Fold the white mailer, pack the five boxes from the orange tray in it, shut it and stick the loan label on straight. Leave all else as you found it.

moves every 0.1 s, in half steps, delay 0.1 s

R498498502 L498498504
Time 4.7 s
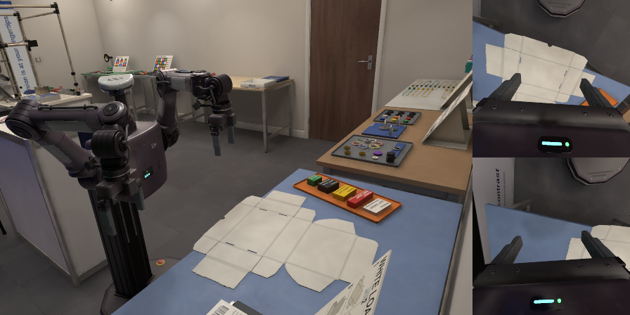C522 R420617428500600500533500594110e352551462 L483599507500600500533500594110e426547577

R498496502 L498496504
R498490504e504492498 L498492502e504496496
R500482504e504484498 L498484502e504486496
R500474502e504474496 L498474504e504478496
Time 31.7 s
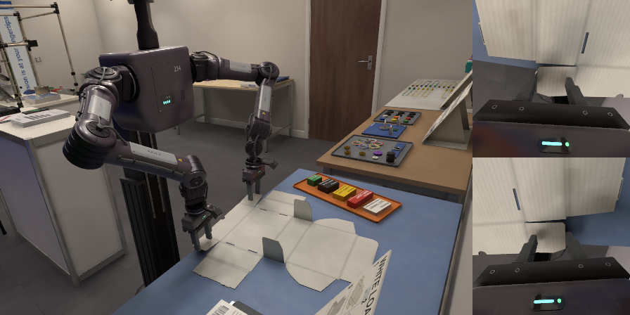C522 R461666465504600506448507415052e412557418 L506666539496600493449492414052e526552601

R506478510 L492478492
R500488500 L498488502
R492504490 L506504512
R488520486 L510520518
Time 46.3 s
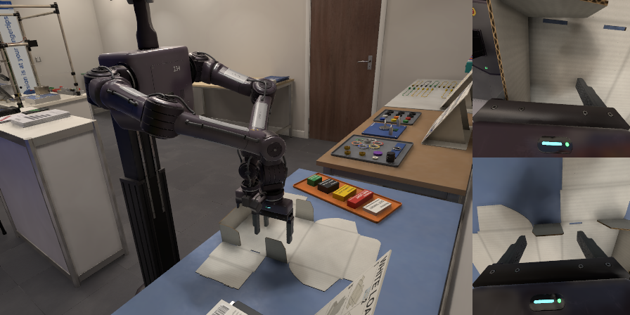C522 R518652447500600501413499550094e451550438 L504670498502600499586497449094e520563560

R498558500
R498530500500500500500
hold
hold
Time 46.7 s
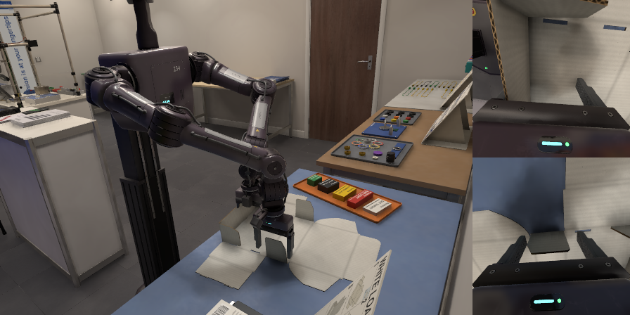C522 R518663447500600500414499551094e453557444 L504670498502600499586497449094e520563560

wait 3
R500500500
R500502498
hold
hold
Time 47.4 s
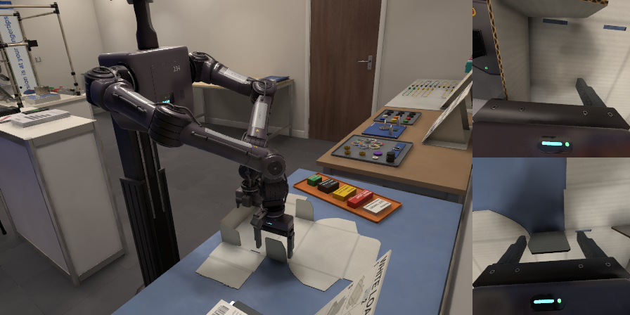C522 R518663447500600500414500551094e454557444 L504670498502600499586497449094e520563560

R498502502
R494516504
R490528506
R490510506e498500498
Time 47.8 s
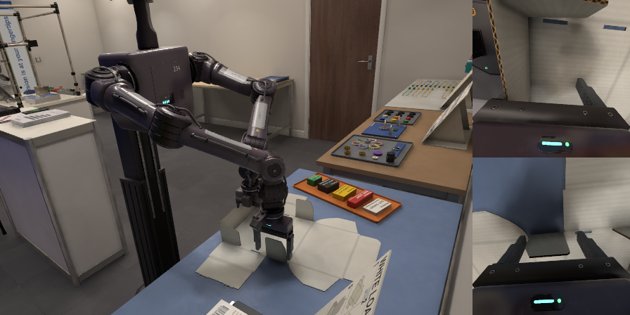C522 R517665447500600500414500551094e453558444 L504670498502600499586497449094e520563560

R492484504e496484488
R490476504500500500500
R486476506
R482478510
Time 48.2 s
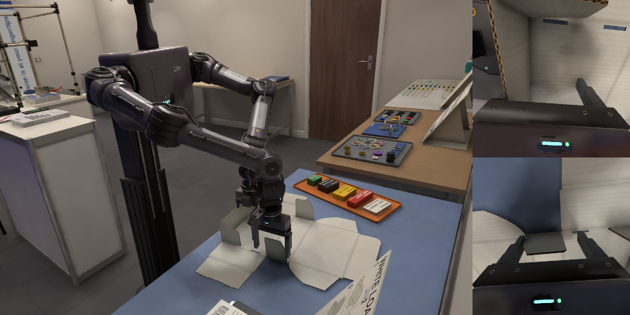C522 R516663448501600500414501551095e452556442 L504670498502600499586498449094e520563561

R478478514
R474480516
R472482514
R472484516
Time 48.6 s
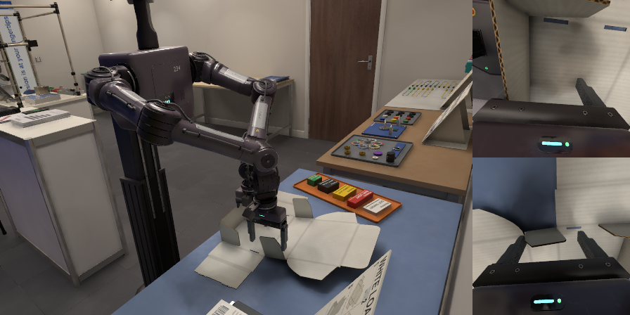C522 R513657450502600499414502551096e449553437 L504670498502600498586497449094e520563561

R472486516
R472486518
R470490520
R468494518
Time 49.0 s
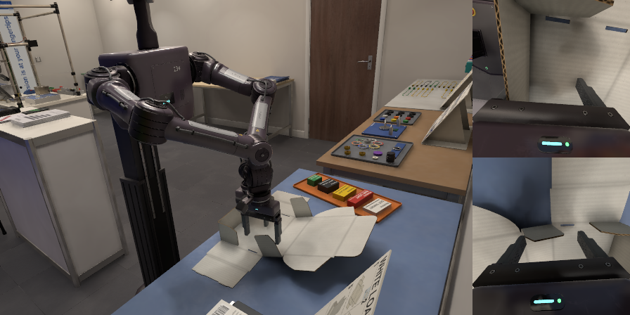C522 R509653452502600499414502551096e445551433 L504670498502600498586497449094e520563561

R466496520
R466498520
R466502520
R466506518
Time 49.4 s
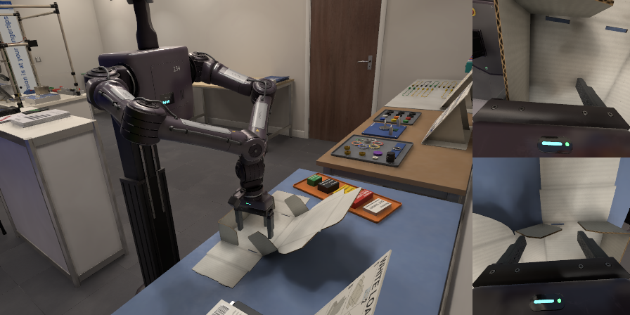C522 R504651455502600499414503551096e442550430 L504670498502600498586497449094e520563561

R466508518
R466512518
R466516518
R466520518e498506500
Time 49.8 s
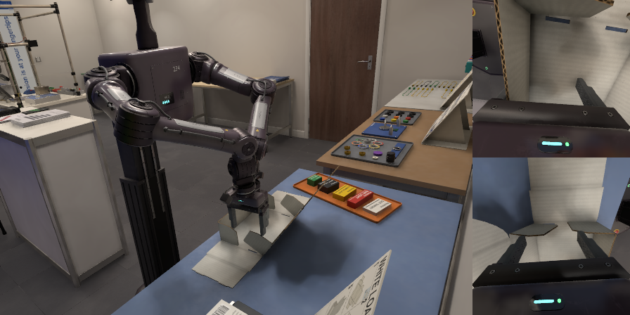C522 R498650458503600498414503551095e439550427 L504670498502600498586497449094e520563560

R470522516504500506493
R478526508504500508500
R488530504506500508485
R492534500506500508500
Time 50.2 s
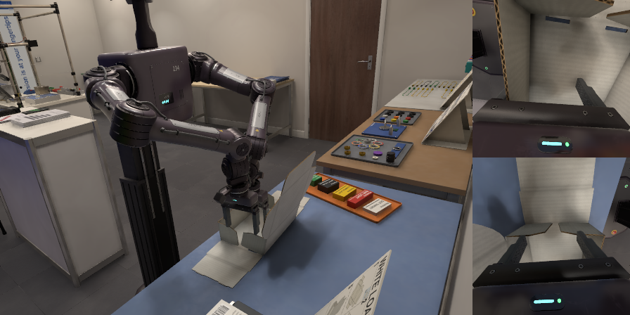C522 R494651461503600498414503551093e437550426 L504670498502600498586497449094e520563560

R494538500506500510500
hold
hold
hold
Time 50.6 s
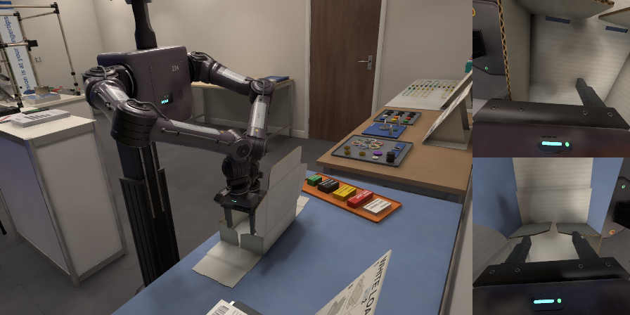C522 R494652462501600499414501551076e438551427 L504670498502600498586497449094e520563560

hold
L498476504
L498432504
L504404500502502502500
L504406504502510500460
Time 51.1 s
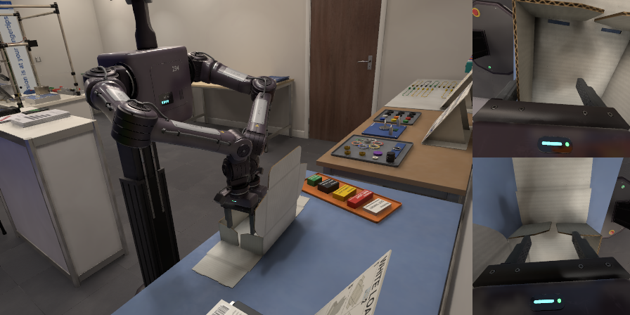C522 R494652462501600499414501551076e438551427 L503663499501600499586499449095e522560562

L508430512502526496460
L514456518502540494460e512458510
L516474522504548494460
L518484522504548492460
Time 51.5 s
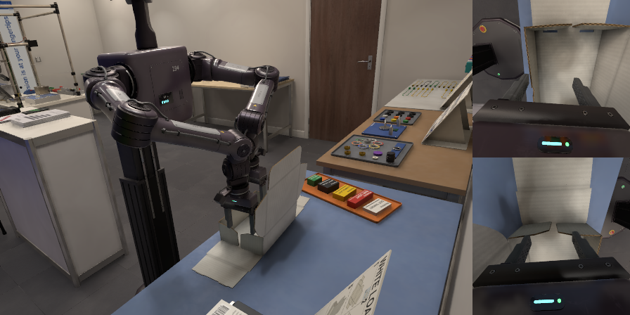C522 R494652462501600499414501551076e438551427 L505647502504600500575497434074e525550565

L516490522502548492500
L516492522502548492500
L518492522504548492500
L520494520504550492500
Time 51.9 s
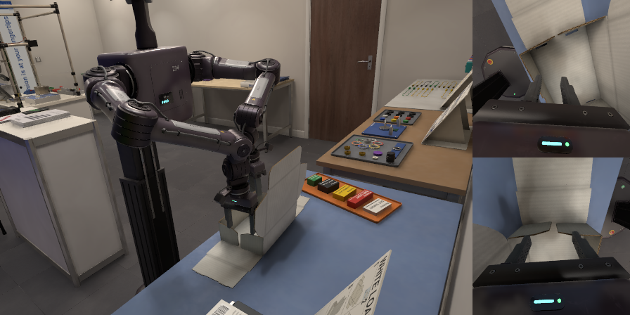C522 R494652462501600499414501551076e438551427 L508644507510600499545495411034e527545569

L520496520502548492500
L522498518502548492500e506476522
L526502516502548492500
L528506514502548492500
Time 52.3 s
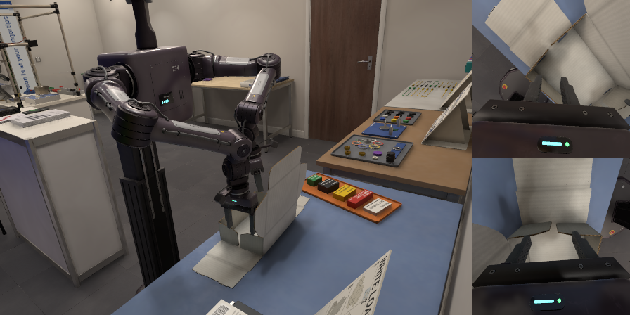C522 R494652462501600499414501551076e438551427 L512642512516599496508495400034e528540574

L528508514502548492500
L530512512502548492500
L534524510502548492500
L536538508502546492500
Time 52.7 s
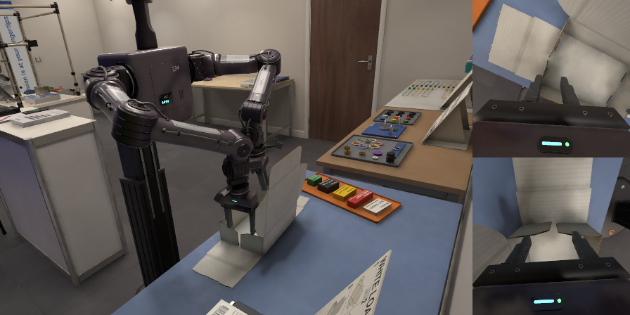C522 R494652462501600499414501551076e438551427 L518644515519598491471497404034e529538580

L530564500502530494500e500518494
L522584494500512498500e496542482
L516578490500504500500e494554488
L512560492500502500480e494548496
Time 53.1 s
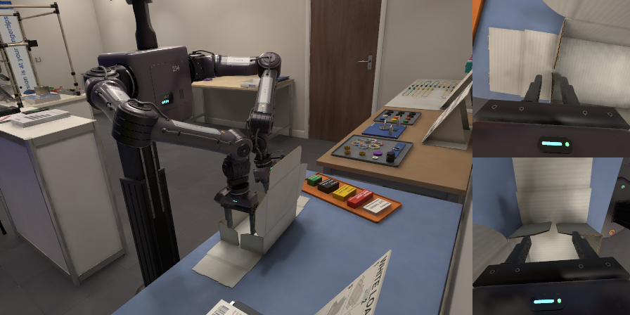C522 R494652462501600499414501551076e438551427 L524657516521597487449500414034e529543580

L504532492e494532496
L498512494500500500466
L498504492
L498504494
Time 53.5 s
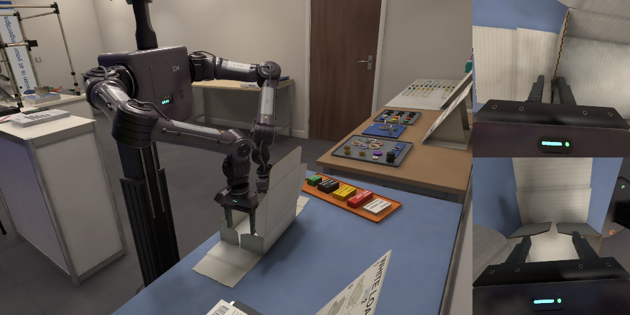C522 R494652462501600499414501551076e438551427 L525665515521597487449500414019e528550579

hold
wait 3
L504504496
L504504494
hold
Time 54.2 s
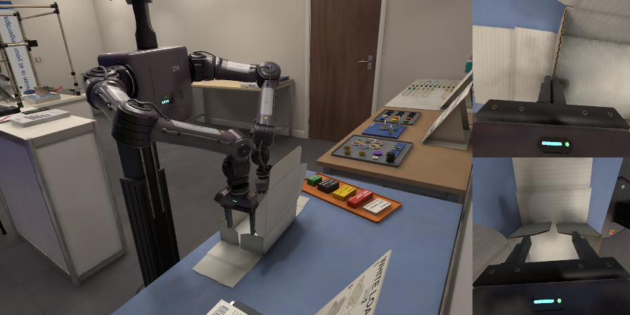C522 R494652462501600499414501551076e438551427 L525666514521597487448500414002e528550578

L504504496500498500500
hold
L502502498500500500500
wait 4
L502502498500500500526
hold
hold
hold
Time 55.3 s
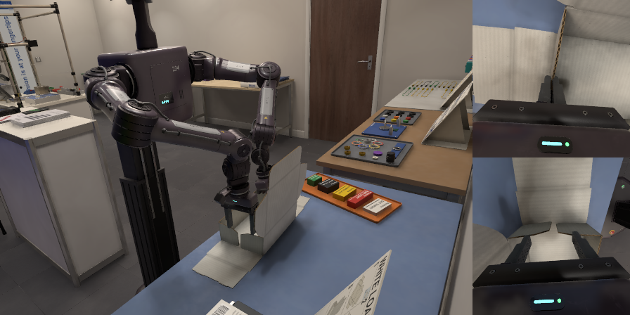C522 R494652462501600499414501551076e438551427 L525666514521597487448500414002e528550578

hold
hold
L502502498500502500500
L504502498500506500500
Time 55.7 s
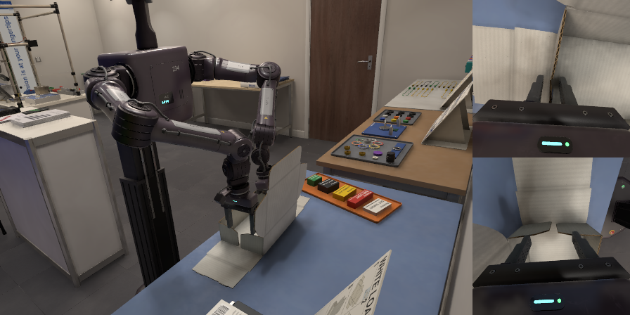C522 R494652462501600499414501551076e438551427 L525666514521597487448500414028e528550578

L508500496500508500500
L512500492
L512502490500500500486
L504502490
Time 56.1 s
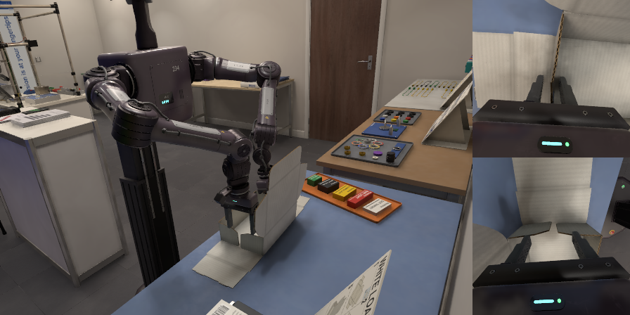C522 R494652462501600499414501551076e438551427 L527666514521597486445500417028e528550578

L500502494502500500472
L500502494
L498502494
hold
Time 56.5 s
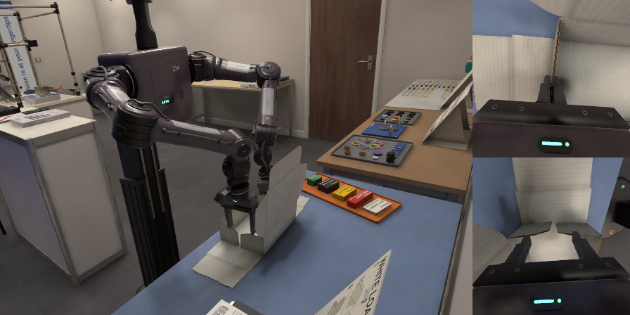C522 R494652462501600499414501551076e438551427 L527666512521597487445500416003e528550577

hold
R494492492504494502460 L500506498
R488456486502486500460 L500510498
R480446480498472492460
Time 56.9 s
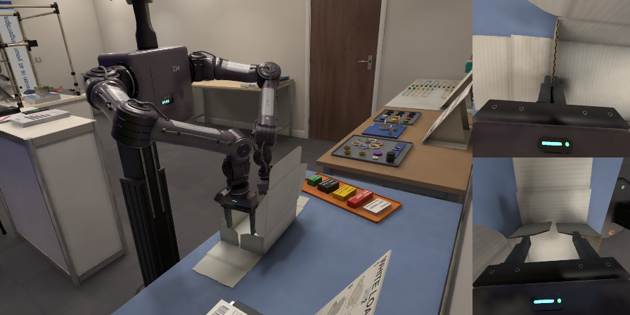C522 R493651461500600499413501549079e437550426 L527666512521597486445500416003e528550577

R470460474494460486460 L498510504500500500500
R464478470492454484460
R468486470492454482460
R470490470492454482469
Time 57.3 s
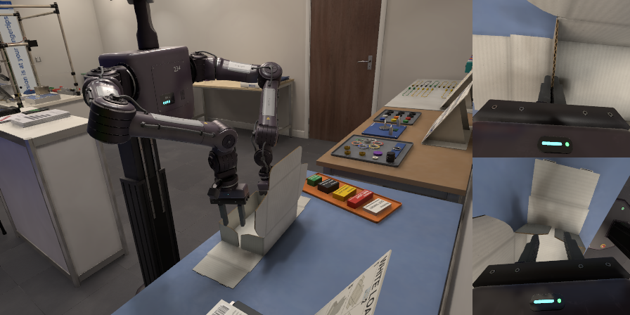C522 R488642455510599496403511524039e425544419 L527666511520597486445500417003e528550577

R470490470492454484500e424480475
R470490470492454484500 L498510506496500504500
R468490470492454482500 L498510506490500506500
R468492470492454482500 L500510508488500508500
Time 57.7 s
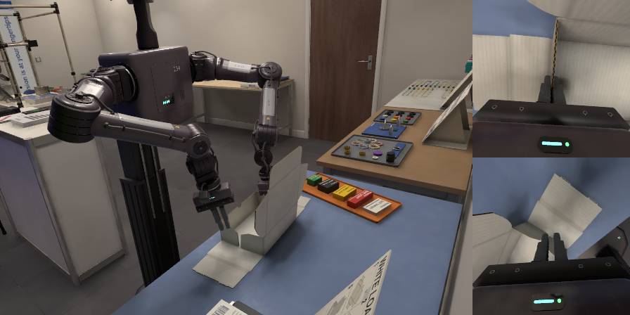C522 R481640448525597497404524488005e408540414 L527666511519597485445498417003e528550578

R468494468490454482500 L498510506488500508500
R466500462490454482500 L498510506488500508500
R467506456492454482500 L498510506486500508500
R467512450492454482500 L498510506486500508500
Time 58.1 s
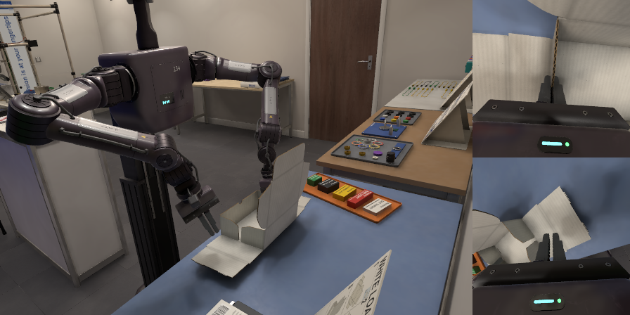C522 R474639440538592502418535454006e385540414 L527666512514596477445489417003e528550584

R467522446492454482500 L498510506488500508500
R473544452492460484500
R480564462494470488500
R492566480498482492500
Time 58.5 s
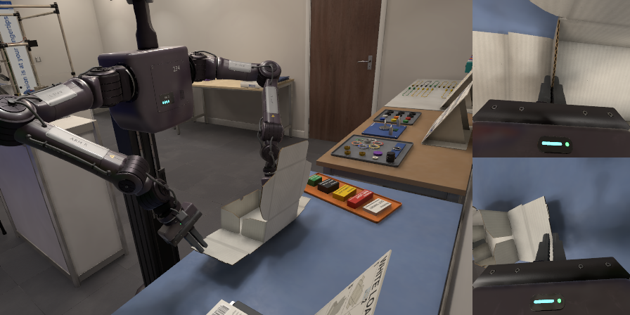C522 R467645428548587511443541428006e372541417 L528666512510595471446480418003e528550590

R500554494
R502530502
R502508504500502500500
hold
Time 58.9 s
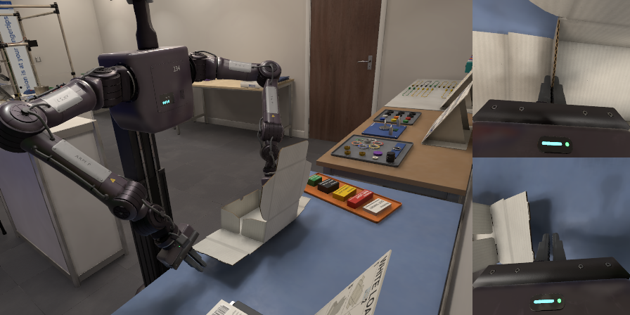C522 R466657425550585515451542424006e377544416 L528666512510595471446480418003e528550590

R498498502
R504498504502500498500
R534500516516500490500
R560502529528500482500
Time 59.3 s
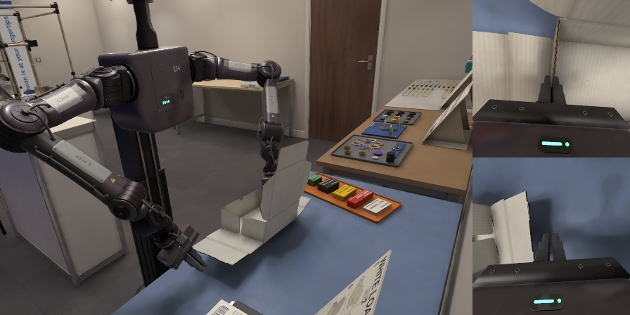C522 R467657425551585515451543425006e378544416 L528666512510595471446480418003e528550590

R550498529520500486500 L496510502504500498500
R526490524508500494500 L496510502510500494500
R520476532506500494500 L494510500514502490500
R520470534510500494500 L494510500514502490500
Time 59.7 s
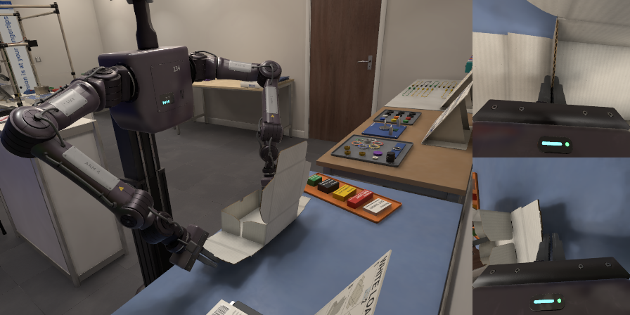C522 R476656430558577526455558432004e383547415 L528666512513596475446485417003e528550587

R520468534512498492500 L494510502512500492500
R520468534512500490517 L496510504512500492500
R520472532504500496500 L496510504
R518476530496500502539
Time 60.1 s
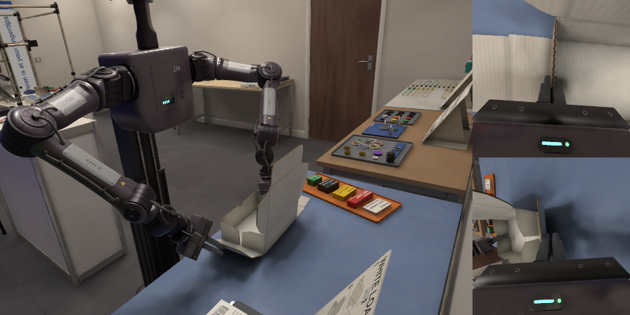C522 R480650437562571533459566437005e382546415 L527666512519597485445498416003e528550579

R518480528488500508500
R518484528484500512540 L496510504500500500500
R518488528482500512540
R516492528480500514540
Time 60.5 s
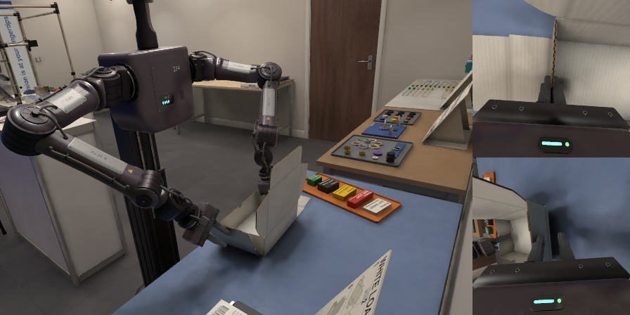C522 R484645442559576528456559432032e384545414 L527666511520597486445500416003e528550578

R518494530480500514529
R522494534482500512500
R524498538488500508500e558502499
R524508540496500502500e552506501
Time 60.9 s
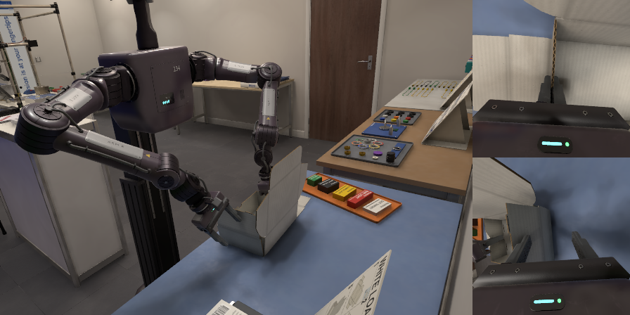C522 R488644449551584516451544425075e393545413 L527666511520597486445500416003e528550578

R522518540504500498500
R522526536506498496491
R522528538508498494500
R522524538510500494483
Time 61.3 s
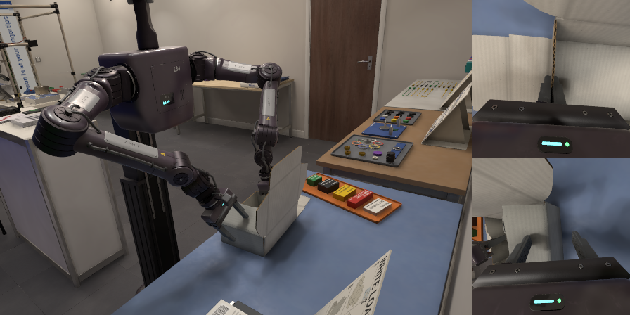C522 R494647457552584517451545425075e402548414 L527666511520597486445500416003e528550578

R518518532
R512516520500498500479
R504516508488500508500
R500514502478500514500
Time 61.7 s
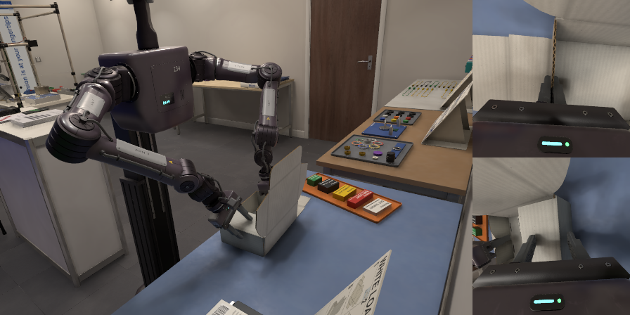C522 R498652463554582520452550427054e407552415 L527666511520597486445500416003e528550577

R500514500476500516500
R498516500476500518492
R498520498476500516500e562500519
R496528498478500516497
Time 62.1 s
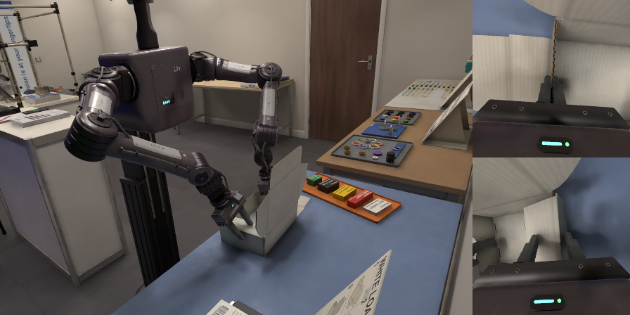C522 R498655463544589506448531421047e417552417 L527666511520597486445500416003e528550577

R498532498478500516500
R498532498480500514497
R496530498482500512500
R496524498484500510493
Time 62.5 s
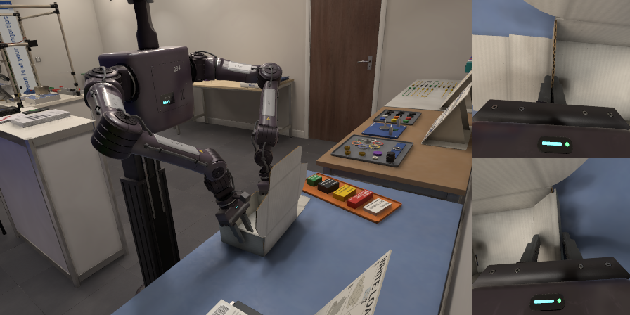C522 R498661463535593491445513417042e429554422 L527666511520597486445500416003e528550577

R496516498486500508500
R494508496488500504489
R494502494492500498500
R494500494496500496490
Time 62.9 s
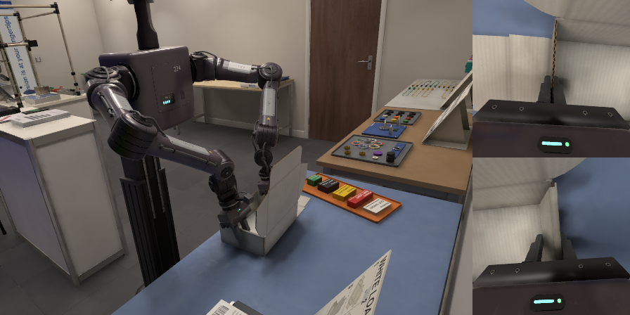C522 R497665462530594481445501416027e435557427 L527666512520597486445500416003e528550577

R492498490494500494490
R492498488494500494490
R494498490494502496490
R496500492494502498490
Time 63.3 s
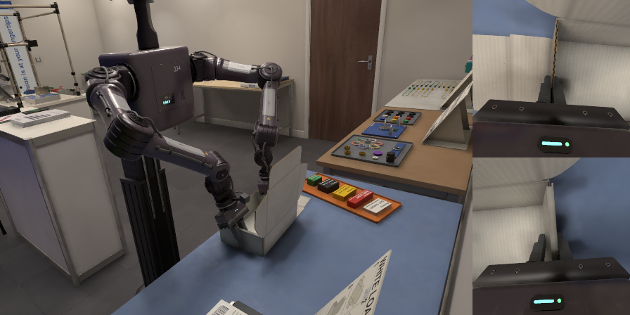C522 R496664461534592480446502416020e432556425 L527666512520597486445500416003e527550577

R496500494494500500491
R498500496496500500492
R498502498498500500494
R500502500498500502495
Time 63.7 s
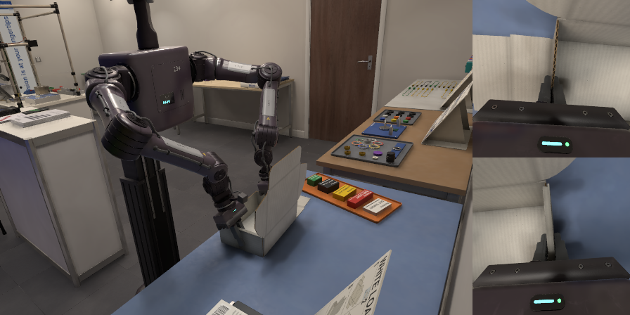C522 R495664460536591478445501416011e432556425 L527666511520597486445500416003e527550577

R500502500498500502495
R500502500498500500495
hold
hold
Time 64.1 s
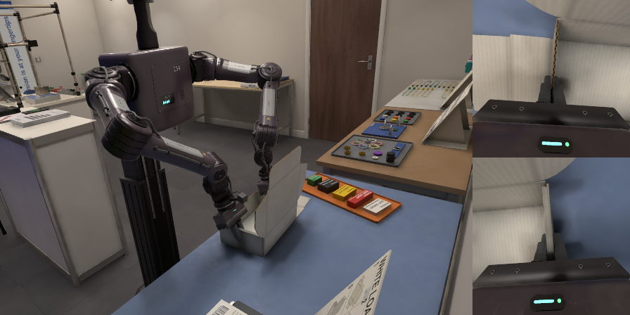C522 R495664460535591477445500416009e432556425 L527666511520597486445500416003e527550577

R500506500500500500508
R500512500
R500518500
R500524500
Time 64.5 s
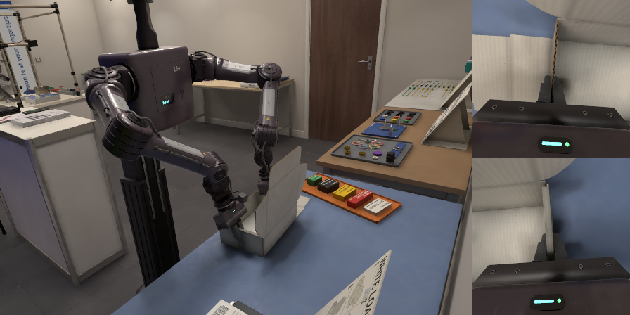C522 R495664460535591477445500416009e432556425 L527666511520597486445500416003e527550577

R500528500
R500528500500502500508
R500522500
R500522500
